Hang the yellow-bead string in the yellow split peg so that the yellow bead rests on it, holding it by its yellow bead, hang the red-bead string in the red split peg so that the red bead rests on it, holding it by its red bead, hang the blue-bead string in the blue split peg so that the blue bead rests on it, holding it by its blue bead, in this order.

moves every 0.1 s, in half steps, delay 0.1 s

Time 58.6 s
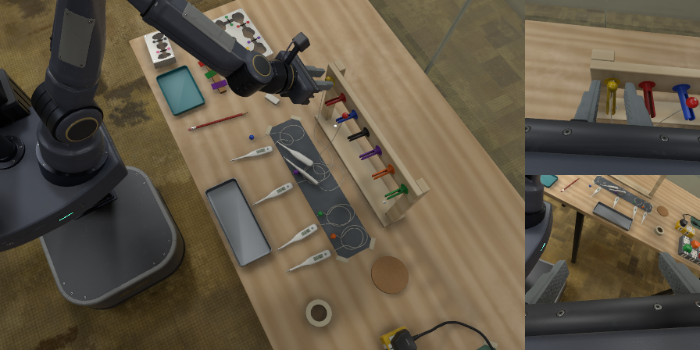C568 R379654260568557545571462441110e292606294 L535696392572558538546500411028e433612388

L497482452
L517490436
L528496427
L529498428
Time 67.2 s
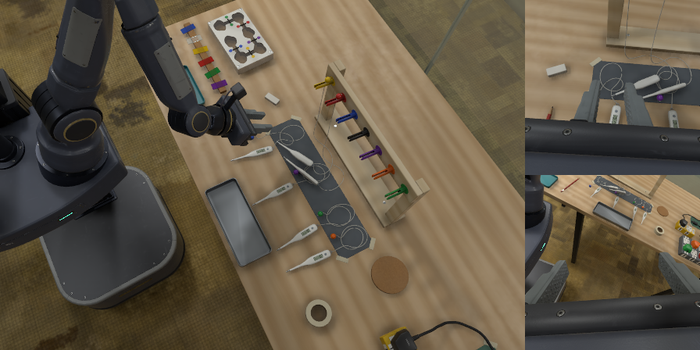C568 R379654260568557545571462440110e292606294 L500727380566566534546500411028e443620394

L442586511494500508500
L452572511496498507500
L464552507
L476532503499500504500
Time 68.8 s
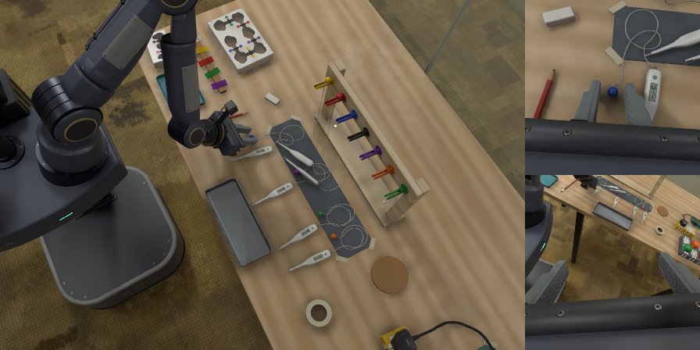C568 R379654260568557545571462441110e292606294 L494753385562571532546500411028e458644408

hold
L499500502
L500498500500500500472
hold
hold
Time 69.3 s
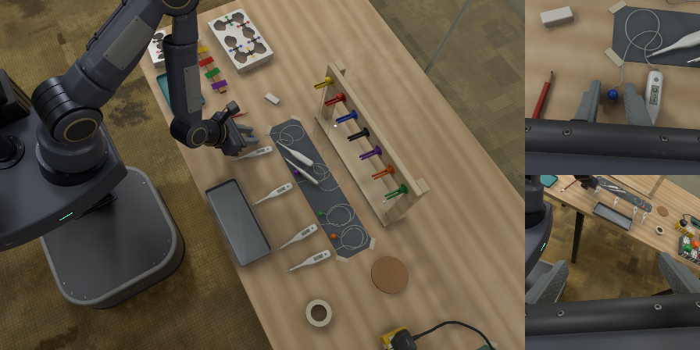C568 R379654260568557545571462441110e292606294 L495753386562571532546500411028e459645408

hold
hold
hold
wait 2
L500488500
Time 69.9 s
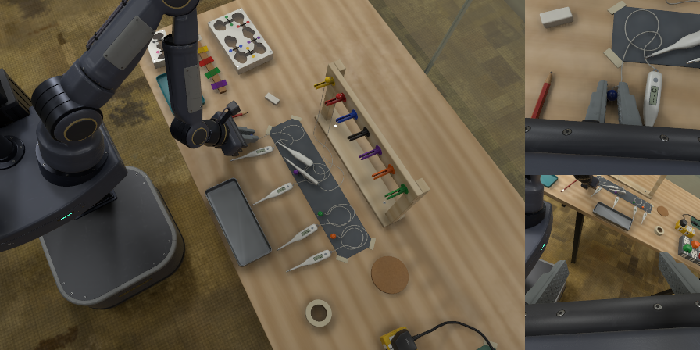C568 R379654260568557545571462441110e292606294 L495753386562571532546500411012e458645408

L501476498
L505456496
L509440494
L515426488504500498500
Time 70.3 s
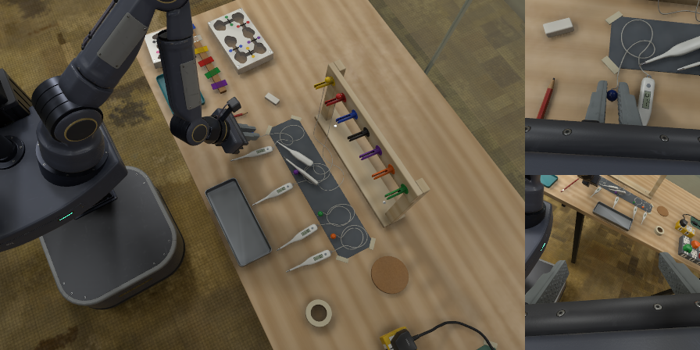C568 R379654260568557545571462441110e292606294 L496743385562571532546500411014e453635404

L520422482505500496500
L528416473509502494500
L532408466510502492500
L536404461513500492500
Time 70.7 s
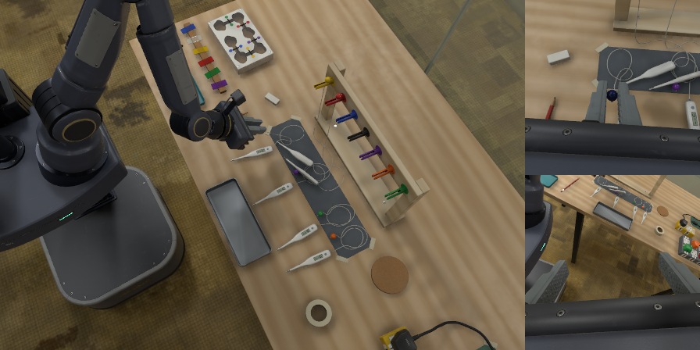C568 R379654260568557545571462440110e292606294 L502727379565567536545503411013e444620393

L539406461513500492500e462464467
L545410465512500493500e471476478
R499498502 L552410470510500492500
L560418473506502495500
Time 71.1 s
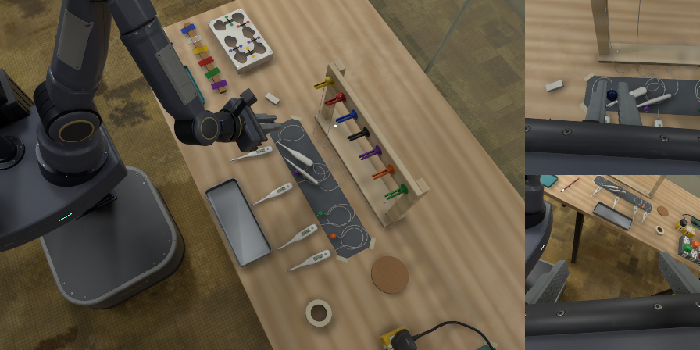C568 R379654260568557545571462441110e292606294 L512708372568560541546509412012e437614387

L563428478504502498500
L570434482502500497500
L571438485502500497500
L566446489
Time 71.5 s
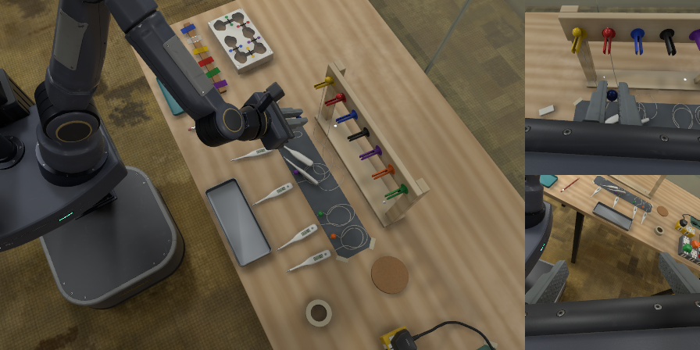C568 R379654260568557545571462440110e292606294 L528692367569558543546510412012e438615386

L556456492501500498500
L542470495
L529482496
L523490499
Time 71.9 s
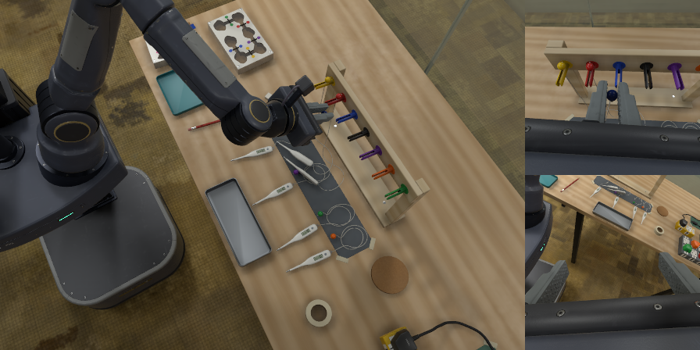C568 R379654260568557545571462440110e292606294 L537687366570558543546511412012e443617386

L517496500
L509498501
hold
hold
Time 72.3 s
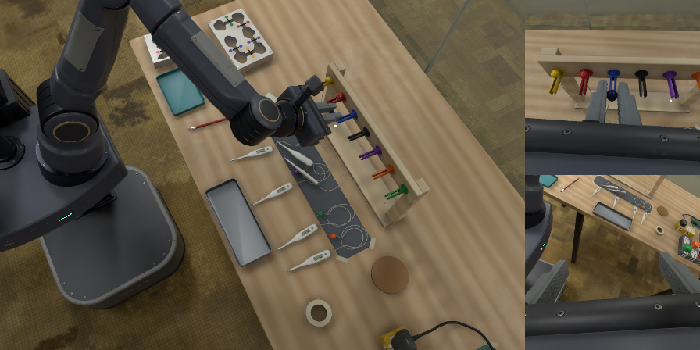C568 R379654260568557545571462440110e292606294 L539687366570558543546510412012e445619387

hold
hold
hold
hold
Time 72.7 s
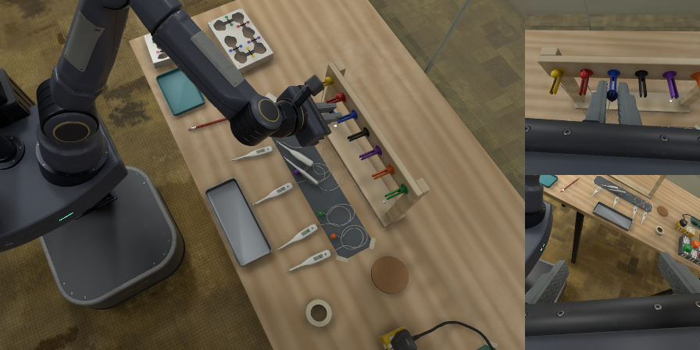C568 R379654260568557545571462440110e292606294 L539687366570558543546510412012e445619387

L501502498
L504506498e514512507
L509506501
L514504507
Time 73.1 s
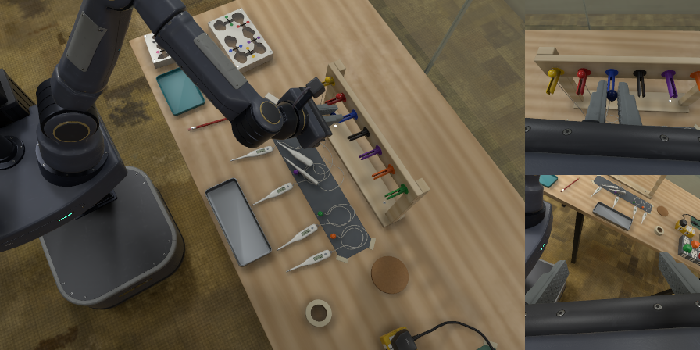C568 R379654260568557545571462440110e292606294 L540688365570558543546511412012e447621388

L516502508
L517500511
L517500511
L517502511
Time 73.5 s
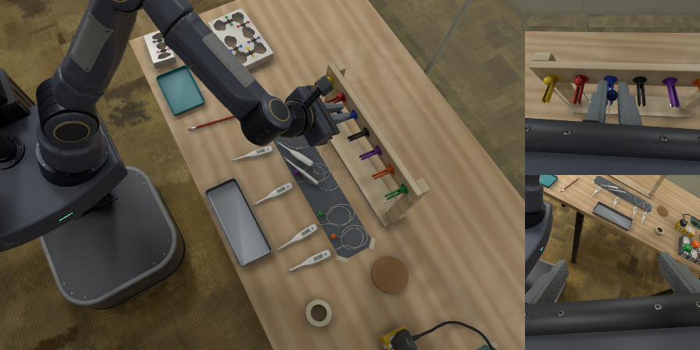C568 R379654260568557545571462440110e292606294 L545689367570558543546510412012e449622388

L517504511
L514506512
L512508511
L510506510
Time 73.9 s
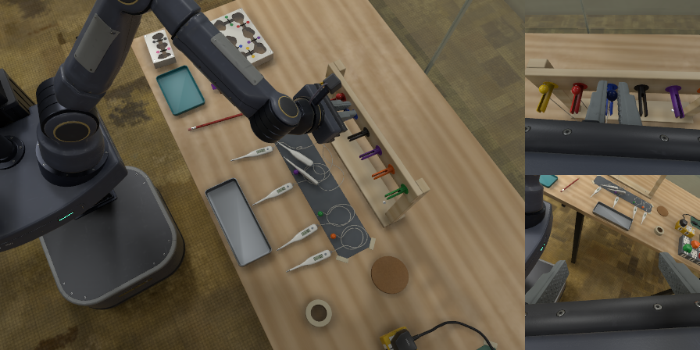C568 R379654260568557545571462440110e292606294 L548691369570558543546510412012e451625389

L505502506
hold
hold
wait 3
L497506505
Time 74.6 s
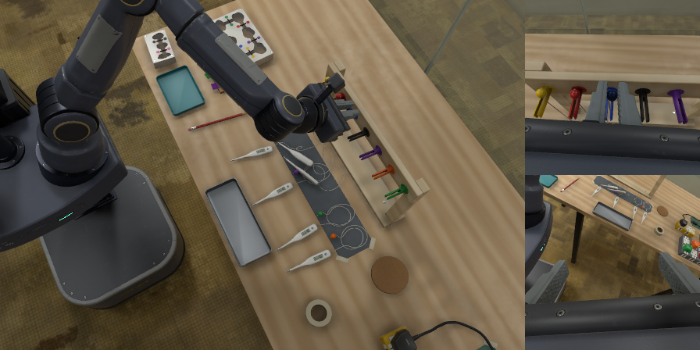C568 R379654260568557545571462440110e292606294 L549691370570558543546510412012e452625389

L496516507
L494524508
L494524505
L495518504
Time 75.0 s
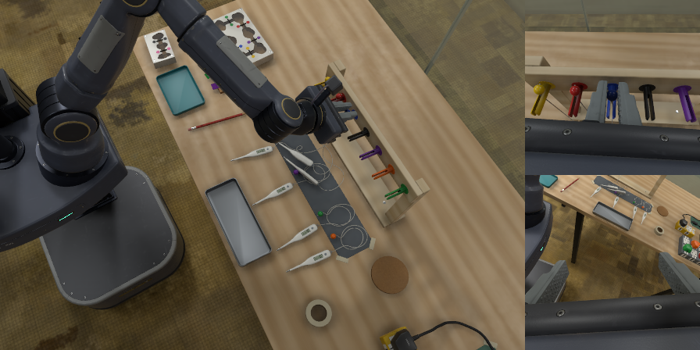C568 R379654260568557545571462440110e292606294 L549696371570557543546510412012e453626390

L496510502500500500516
hold
L497500501
hold
